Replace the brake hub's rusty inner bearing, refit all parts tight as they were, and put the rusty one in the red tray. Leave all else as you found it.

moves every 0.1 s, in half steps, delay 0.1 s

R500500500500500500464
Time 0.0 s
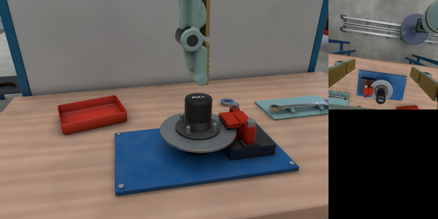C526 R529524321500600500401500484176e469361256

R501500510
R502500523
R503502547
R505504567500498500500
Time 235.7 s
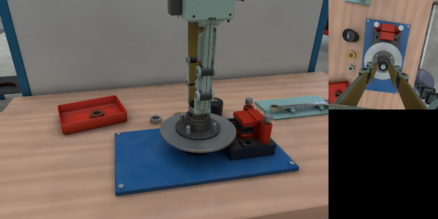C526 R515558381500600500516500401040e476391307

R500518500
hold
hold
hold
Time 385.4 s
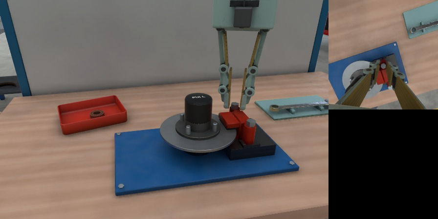C526 R538564396500600500596500471028e491407316

R500500500
R500500500500490500500
R500500500500458500500
R500500500500430500500
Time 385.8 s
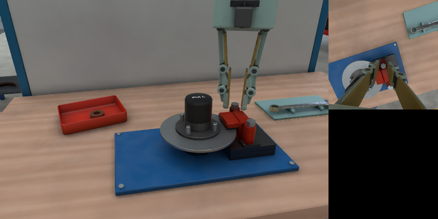C526 R539564396500600500597500477028e491407316

R500500500500418500500
R500500500500418500500
R500500500500418500500
R500500500500418500500
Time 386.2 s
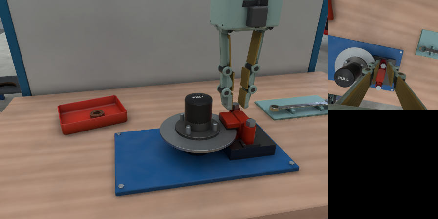C526 R539564396500600500593500537028e491407316

R500500500500418500500
R500500500500418500500
R500500500499418501500
R500500500499418501500
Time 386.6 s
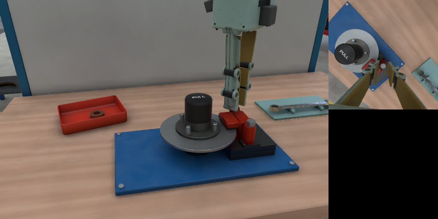C526 R538564396500600500554500584028e491407316

R500500500500418500500
R500500500500418500500
R500500500500418500500
R500502500500418500500
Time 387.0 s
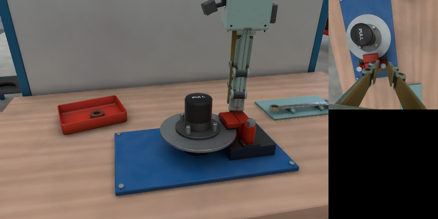C526 R539564396500600499496501600028e491407317

R500500500500418500500
R500498500500418500500
R500500500500418500500
R500500500500418500500
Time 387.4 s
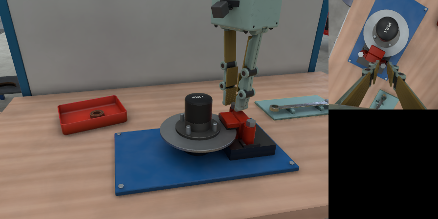C526 R539564396500600500438501579028e491407316

R500500500500418500500
R500500500500418500500
R500500500500418500500
R500500500500418500500
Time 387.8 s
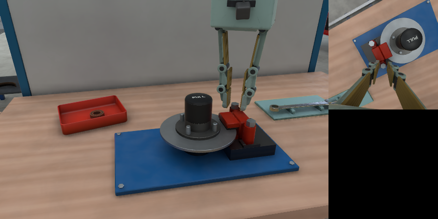C526 R539564396500600500404500528028e490407316

R500500500500418500500
R500500500500418500500
R500502500500418500500
R500500500500418500500
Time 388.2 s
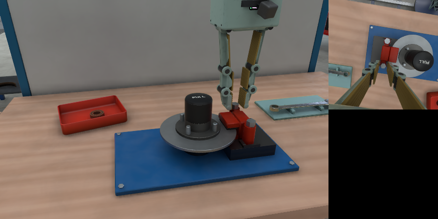C526 R539564396500600500405500467028e490407316

R500498500500418500500
R500500500500418500500
R500500500500418500500
R500500500500418500500
